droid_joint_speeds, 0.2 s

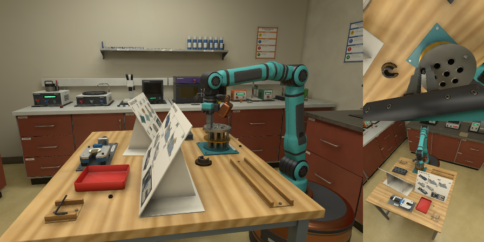R joints -32 4 92 0 83 -129, 606 341 984, 0 0 -100, -33 -94 0, 12. Base. Camera 587 1414 1262, 15 -96 -23, -99 -15 0

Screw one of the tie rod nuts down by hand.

[0.00, 0.00, 0.00, 0.00, 0.00, 2.01, 1.00, 0.000, 0.000, 0.00]
